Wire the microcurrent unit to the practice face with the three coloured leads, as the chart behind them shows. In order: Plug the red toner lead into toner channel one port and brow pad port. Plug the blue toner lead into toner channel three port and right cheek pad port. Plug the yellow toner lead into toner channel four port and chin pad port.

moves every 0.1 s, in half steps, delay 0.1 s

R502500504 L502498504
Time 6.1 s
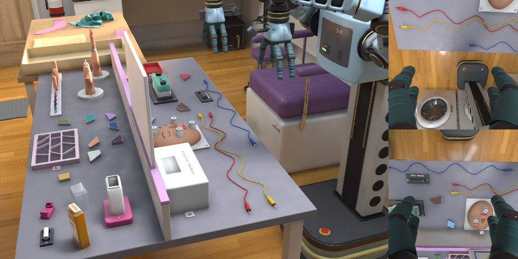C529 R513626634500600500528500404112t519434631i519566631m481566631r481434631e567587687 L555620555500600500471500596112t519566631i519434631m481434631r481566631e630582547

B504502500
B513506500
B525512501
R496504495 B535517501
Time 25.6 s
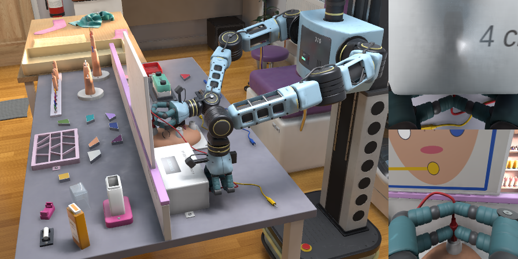C529 R457670577408502461461500592000t519496609i519506609m481509607r481492607e530638665 L511691500499600500476500597001t519509606i519492606m481495608r481505609e583622521

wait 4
R499504502 L499498502m500522475
R501502503t500511488i500481480m500485485r500515485 L502498504t500491492i500515486m500517482r500482480
Rt500497496i500497493m500497496r500502496 Lt500502499i500502497m500502494r500498493
R502498504t500486500i500513499m500510502r500488502 L502496504t500511502i500489502m500486500r500514499
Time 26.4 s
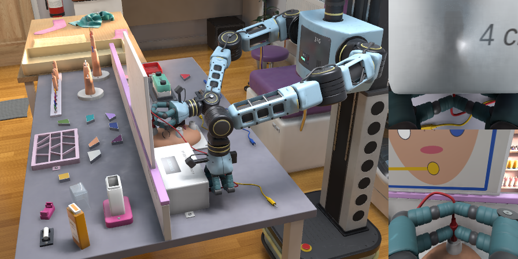C529 R457670577408503461461500592000t519495608i519506608m481510607r481491607e530638666 L511691500499600500476500597002t519510606i519491606m481495608r481506609e584622520

R510482511t500484501i500517501m500513502r500486503 L505484508t500513503i500486503m500482501r500518500
R520462525500496500500t500485502m500514502r500485503 L510470518t500512503i500485504m500483503r500517502
R534446561502478497500t500493501m500508501r500492501 L522456543500492500500t500505501i500492502m500491501r500509501
R545442599506456494500i500503500m500503500r500497500 L533450567499482502500i500497500m500497500r500503500
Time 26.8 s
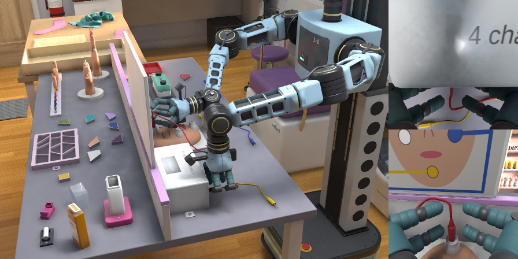C529 R458667579408503460460500592026t519478609i519521609m481522609r481478609e529636668 L511688502500600500476500597029t519523609i519478609m481479609r481522609e585620520

R548456632513440494500 L536456583499468502500e541458477
R551474648519430493500m500499500r500501500 L536466591501456503500i500501500
R553492657527432496500 L537476593502448504500
R555504660533436498500 L538484592503444502500
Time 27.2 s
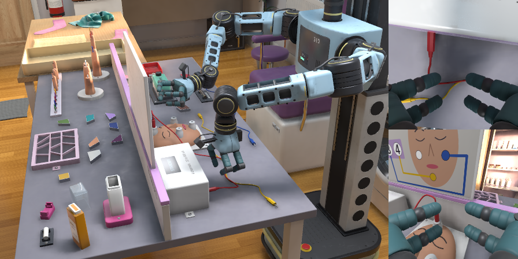C529 R467660602429511430430494571029t519477609i519522609m481523609r481477609e529624707 L517681516498600499455500589030t519523609i519477609m481477609r481523609e594612514

R556512663538444501500 L538490592503442502500
R557518664542450501500 L537494593503444502500
R556524666548456503500 L537496596502444504500
R556526666551460502500 L537498596502446504500
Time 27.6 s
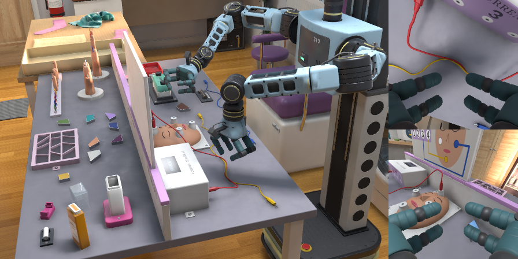C529 R476663628452528417413481545029t519477609i519522609m481522609r481477609e545624734 L523680532496600499429498571029t519523609i519478609m481477609r481523609e598610513

R559526663554464502500 L537502596503446502500
R559528658558468500500 L537504596505446503500e496484507
R558530655563470498500 L536506595505446503500
R557532654567474496500 L537510593505446503500
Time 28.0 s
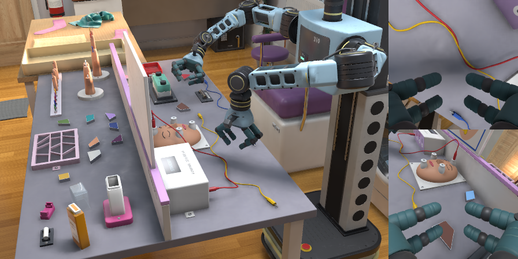C529 R486668654466553422407470520029t519477609i519522609m481522609r481477609e562625746 L528680548494600499411495546029t519523609i519478609m481477609r481523609e598607514

R555534650573476495500 L537512593505446503500
R553538645576478493500 L536514591505444503500
R552540639580480490500 L536518588507442504500
R551542634584482488500 L533520584507442504500
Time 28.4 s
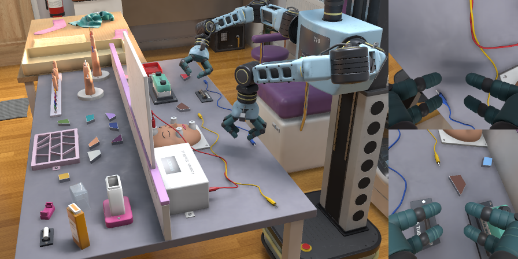C529 R494674675476578442405469497029t519477609i519522609m481522609r481477609e570626750 L533682561492600499402493520029t519523609i519478609m481477609r481523609e595606515

R552548632584486485500 L533526581507442504500
R552554629579490485500 L532530578507444504500e460492531
R546562616564494487500 L529536572505452503500
R540564600547496490500 L525540560505464503500
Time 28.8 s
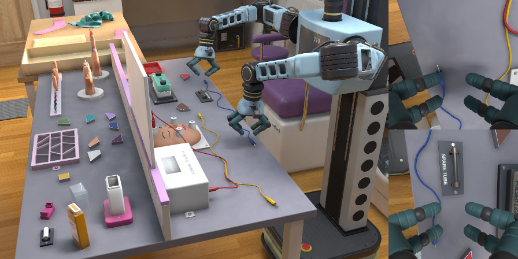C529 R504684699486598483404483477029t519477609i519522609m481522609r481477609e575626751 L539687576490599499402490484029t519523609i519478609m481477609r481523609e588604521

R529558569529498493500 L517536540503478502500
R519548541 L511530524
R510530518 L505518510
L503510502
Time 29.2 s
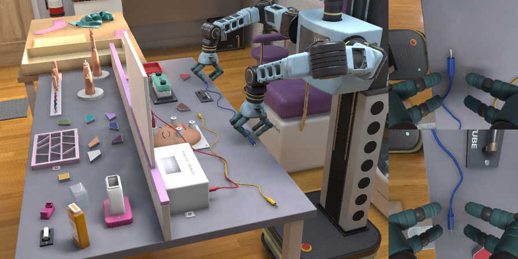C529 R507693709490599495404489474029t519478609i519522609m481522609r481477609e577627752 L541693582489599499404489475029t519523609i519478609m481477609r481523609e584606524

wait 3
R503498499
hold
R504498498 L502500497
hold
L502500497
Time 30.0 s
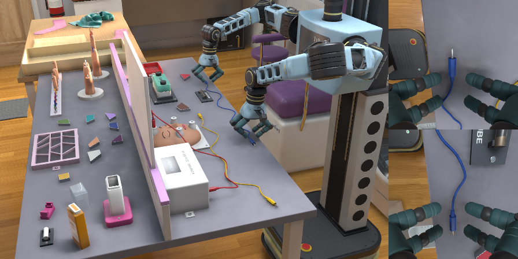C529 R507693709490599495404489474029t519478609i519522609m481522609r481477609e577627752 L541693582489599499404489475029t519523609i519478609m481477609r481523609e584606524

R502498497
hold
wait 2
R503508499t500505500i500495500m500495500r500505500 L504510498t500495500i500505500m500505500r500495500
R502518497 L504520498
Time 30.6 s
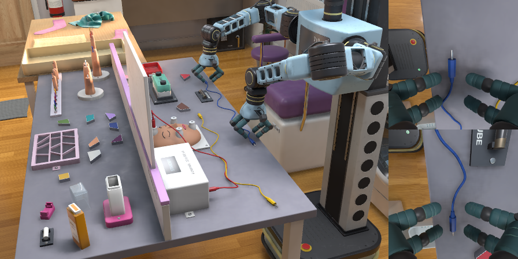C529 R507693709490599495404489474028t519478609i519522609m481522609r481478609e577626752 L541693582489599499404489475029t519523609i519478609m481477609r481523609e584606523

R502526497t500505500i500495500m500495500r500505500 L504528498t500495500i500505500m500505500r500495500
R502526497t500505500i500495500m500495500r500505500 L503526499t500495500i500505500m500505500r500495500
R503518499t500505500i500495500m500495500r500505500 L503518499t500495500i500505500m500505500r500495500
Rt500505500i500495500m500495500r500505500 Lt500495500i500505500m500505500r500495500
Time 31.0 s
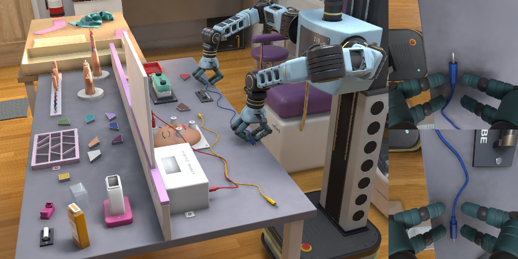C529 R507697708490599495404489474015t519485609i519516609m481516609r481484609e576627752 L541698581489599499404489475016t519516609i519484609m481484609r481517609e583608524

Rt500505500i500495500m500495500r500505500 Lt500495500i500504500m500505500r500495500
Rt500505499i500495500m500495500r500504500 Lt500495500i500504501m500505500r500495500
R501502498t500505500i500495500m500501500r500500501 L501504498t500501500i500499501m500504500r500495500
Rt500505500i500495500m500501500 L501504498m500505501r500495501
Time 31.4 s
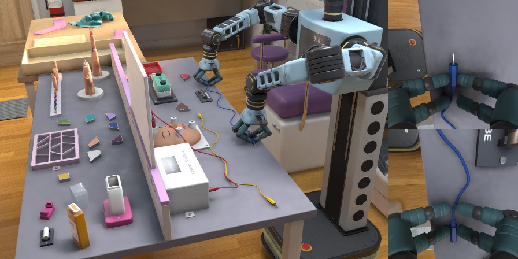C529 R508698709490599495404489474005t519490609i519511609m481512609r481488609e576627752 L541698582489599499404489474007t519511609i519488608m481489609r481512609e583608524

R501504498500498500500t500505500i500495500 L501506498m500505501r500495501
R501506498t500505500i500495500 L501506498502500501500m500505500r500495500
Rt500505500i500495500r500499501 Lm500505500r500495499
R501506498500500500500t500505499i500494499 L501508498m500505500r500494499
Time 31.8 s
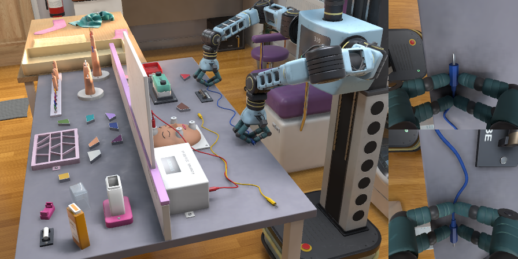C529 R508698709490599495404489474000t519495610i519507610m481513609r481488608e576626752 L541698582489599499404489474009t519513609i519488608m481493609r481507610e583608524

Rt500501498i500498498 Lm500501500r500498499
Rt500504496i500494495m500495497r500504498 Lt500497498i500503499m500504497r500495496
Rt500506495i500490493m500492495r500508496 Lt500495497i500506497m500507495r500492494
Rt500508494i500488491m500490493r500509494 Lt500494496i500508495m500509493r500489492
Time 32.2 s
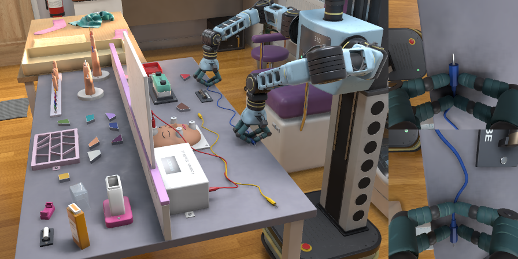C529 R508698709490599495404489474000t519495609i519508610m481512608r481489608e576627752 L541698582489599500404489474007t519513608i519489607m481494609r481507609e583609524

Rt500507495m500491494r500508495
Li500507496
Ri500489492
hold
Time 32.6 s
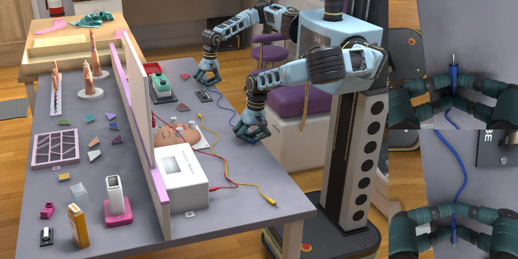C529 R507698709489599495404489474000t519496609i519507609m481511608r481491607e576627752 L541698581489599500404489474005t519512608i519490606m481494608r481507609e583609524

R501506498t500511491i500483486m500486489r500513491 L501508498t500491493i500512491m500515487r500484486
R501508498t500515485i500477476m500479480r500519482 L501510498t500486488i500518483m500521478r500478477
Rt500516484i500476474m500478478r500520481 Lt500485487i500519481m500522476r500477475
R503510499t500515485i500477476m500479480r500518484 L503510499t500486488i500518484m500521477r500478476
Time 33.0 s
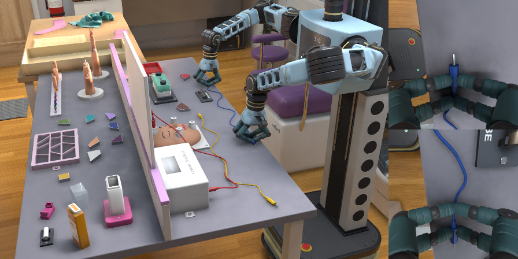C529 R507698708489599495404488474000t519496609i519507609m481511608r481492605e576626752 L541698581488599500404489474002t519511607i519492605m481495608r481506608e583609524

R503502499i500477475m500479479r500518483 L503504499i500517485r500478477
R503490499 L503490499r500478476
R503470499t500516484i500477474m500479478r500519482 L504476498i500518484m500522476
R502446497e512504500 L502460497
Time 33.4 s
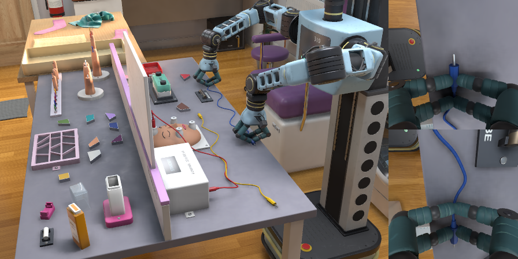C529 R507698708490599495404489474000t519496609i519507609m481510608r481492606e576627752 L541698581489599499404489474001t519509606i519492605m481495608r481506608e583608523

R502412487494502501500e509504501 L500440488499508502500
R495376471486504503500 L495422478498518503500i500519481r500477475
R487358451471506507500 L490418465495534504500
R481360427451510513500 L487426454493548507500
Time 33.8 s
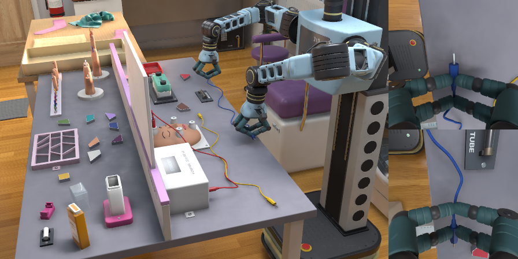C529 R507686707489599493404487475000t519496609i519507609m481510608r481492606e578627752 L541690580488599499403488478001t519509606i519492606m481495608r481506609e587605522

R476376408432514516500 L484442444490560508500e549484472
R472398393420516517500r500519481 L482456440490564508500
R468418381415516516500 L479468434488566507500
R462434368414516515500 L475478429487566506500
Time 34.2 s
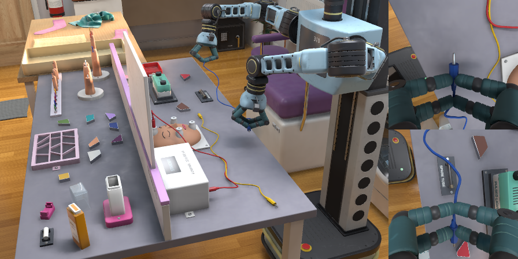C529 R502663690478588458404472491000t519496609i519507609m481510608r481492606e579627752 L537678570483599499402484513001t519509606i519492606m481495609r481506609e597602516

R461448355416518512500 L473488425486566507500
R460460345421518508500 L470494421484564506500
R459470339425518506500 L469502420484564506500
R458478334430518504500 L467508419482564505500
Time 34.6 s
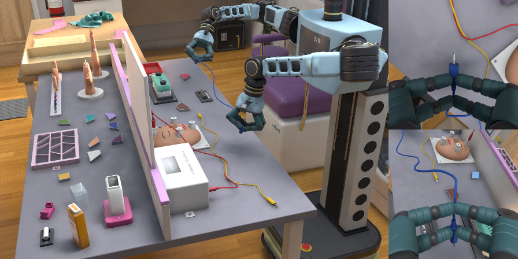C529 R495654665468560426407467513000t519497608i519507609m481510608r481492606e573626751 L532676558480598499415483549001t519509606i519492606m481495609r481506609e602605512

R459488329434522502500 L466514420481564504500e513512492
R458496327439524498500e382480435 L465518422482562502500e505508496
R459502325442528498500e369474412 L463522425480562501500
R461506326446534495500 L460526426480562501500
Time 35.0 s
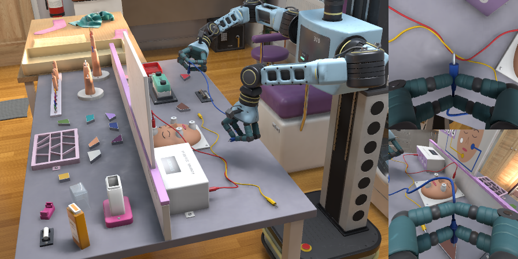C529 R487652637459530414409476534000t519497608i519507609m481510608r481492606e554622741 L526679545477597497438488578001t519509606i519492606m481494609r481506609e604607511

R461516329448542495500 L457534427480560501500
R462524332451550494500 L453542426480554501500
R465536346458552494500 L448548433484542502500
R469546365469546496500 L447550442
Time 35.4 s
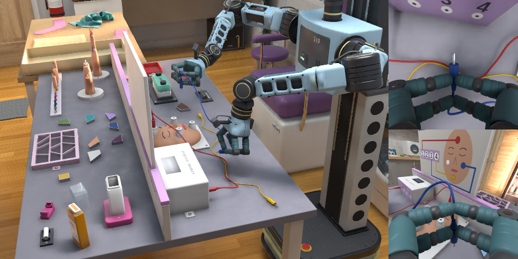C529 R479653609441507420419492559000t519497608i519507609m481510608r481492606e533620716 L518685533476597494467497594001t519509606i519492606m481494609r481506609e600610511

R474550397481534497500 L455546459494512501500
R483544431489522498500 L466534475
R489532462 L479520491
R497520483 L489508498
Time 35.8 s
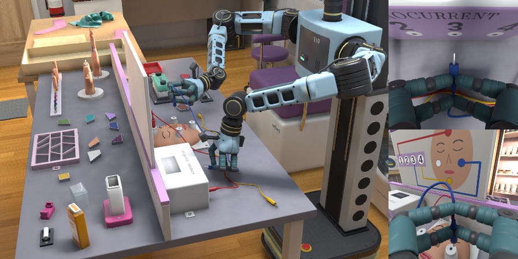C529 R474660592427500431431500573000t519497608i519507609m481510608r481492606e527627697 L511692526476597493475500597001t519509606i519492606m481494609r481506609e595614513

hold
L501500503499500502500
R502500501
hold
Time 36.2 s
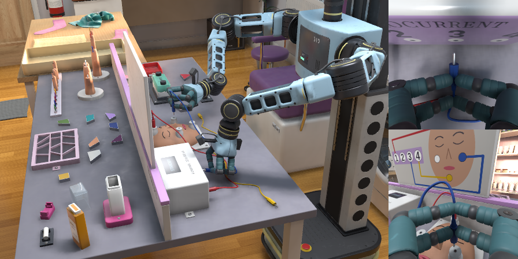C529 R474662591426500432432501574000t519497608i519507609m481510608r481492606e526628696 L510693525475597493475500597001t519509606i519492606m481494609r481506609e595614514

hold
L502498501
R501498503
R499498504 L501498503
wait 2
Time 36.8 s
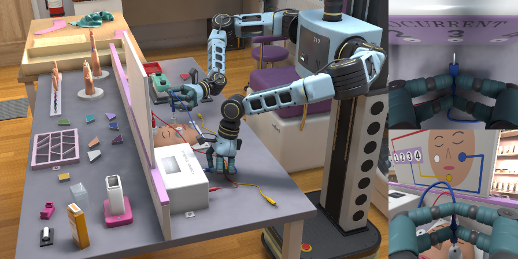C529 R473662591426500432432501574000t519497608i519507609m481510608r481492606e526628696 L510693526475596493475500597001t519509606i519492606m481494609r481506609e595614514

hold
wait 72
R503502502499498502500 L500494500504500486500
R503504502498498503500 L498488499509500472500
R502506504498498506500 L496484499511500462500
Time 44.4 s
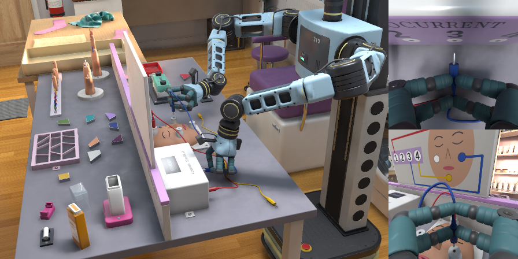C529 R474662591427500432432501573000t519497608i519507609m481510608r481492606e527628696 L510693526478597494475500597002t519509606i519492606m481494609r481506609e592614515

R501506503 L493484503512500460500
R501508503 L492488505508500469500
R502510501499500502500 L491492503
R503512502 L490494501
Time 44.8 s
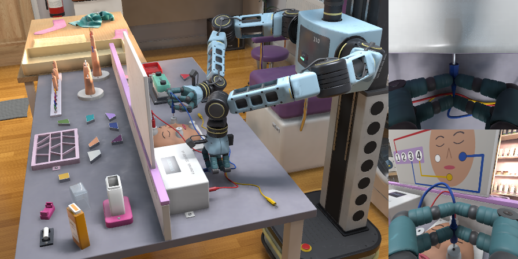C529 R473664591427498432432499573000t519497608i519507609m481510608r481492606e527630696 L509691526498600500475500597002t519509606i519492606m481494609r481506609e584616521

R503512502 L489496498
R502512501 L489498498
R502512501 L489500498
R502510501
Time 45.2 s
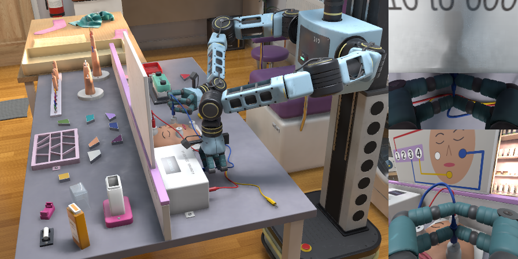C529 R474666591427497432432499573000t519497608i519507609m481510608r481492606e527631696 L507690525500600500475500597002t519509606i519492606m481494609r481506609e581617523

L496498499
hold
L497498501
hold
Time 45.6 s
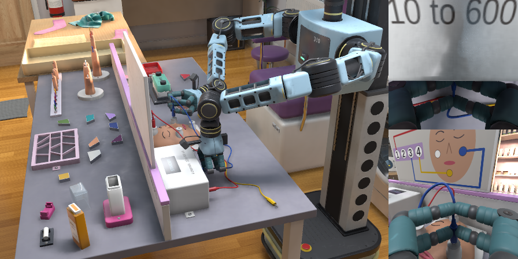C529 R474667591427497432432499573000t519497608i519507609m481510608r481492606e527632695 L506690525500600500475500597002t519509606i519492606m481494609r481506609e581617524

hold
hold
hold
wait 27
R502500501
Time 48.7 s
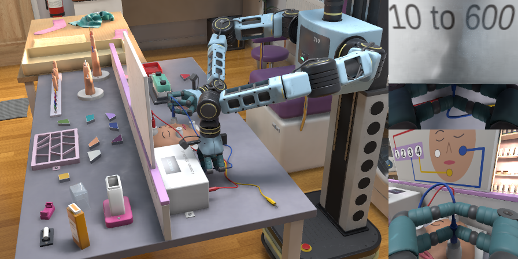C529 R474667591427497432432499573000t519497608i519507609m481510608r481492606e527632695 L506690525500600500475500597002t519509606i519492606m481495609r481505609e581617524

R502504501 L497498501
R502508501 L494498498
R502514501 L489498498
R500520500 L483500496
R500524500 L479500496
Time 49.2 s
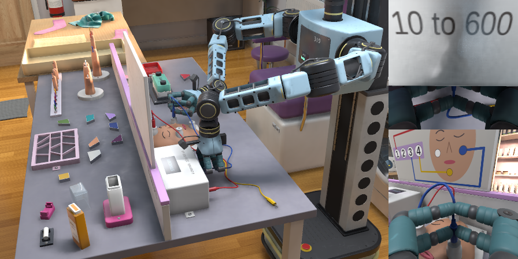C529 R474668592427497432432499573000t519497608i519507609m481510608r481492606e527632695 L505690525500600500475500597002t519509606i519492606m481495609r481505609e579618525

R500528500 L477500495
L482500495
L485498497
R500514500 L489498498
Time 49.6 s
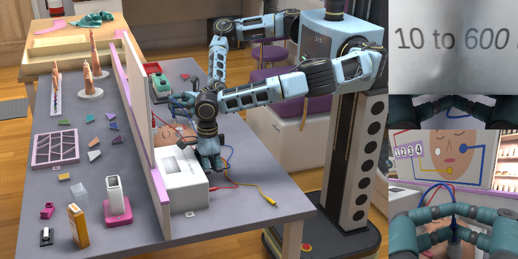C529 R474669591427496432432499573000t519497608i519507609m481510607r481492607e527634694 L504690524500600500475500597002t519510606i519492606m481495609r481505609e578619527

R500510500 L496498499
R500508500 L497498501
hold
hold
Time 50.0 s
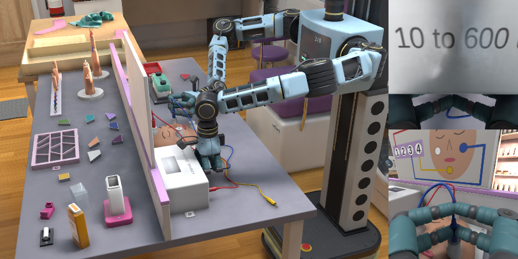C529 R474669591427497432432499573000t519497608i519507609m481510607r481492607e527633695 L504690524499600500475500597001t519509606i519492606m481495609r481505609e578618526

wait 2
R501504503t500513487i500479477m500482482r500517483 L497498501t500489491i500517483m500520478r500480477
R501500503t500501495i500491489m500492492r500506493 L500496500t500497497i500506493m500508490r500492489
Rt500487500i500509498m500507500r500491501 Lt500509502i500492501m500490499r500510498
R504498505t500482501i500516500m500513502r500486503 L502494501t500513503i500486503m500483501r500517500
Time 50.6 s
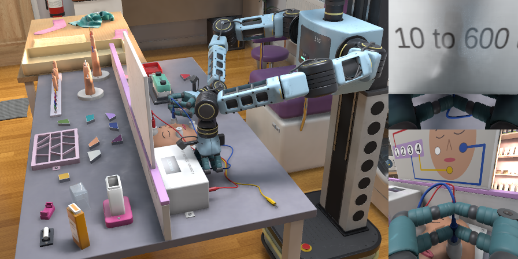C529 R474669591427498432432499573000t519496608i519507609m481510607r481492607e527633695 L504690524499600500475500597002t519510606i519492606m481494609r481506609e579618526

R518488516t500483502i500517502m500514502r500485503 L508478498t500514504i500484504m500482502r500518502
R534474532503496499500t500491501i500511502m500509502r500490502 L522460493500494500500t500507501i500490502m500489501r500511501
R546470547515474491500t500497500m500503500r500496500 L544446481501470503500t500502500m500496500r500504500
R549478556532450480500i500501500 L560446467499442504500t500499500i500499500e559460457
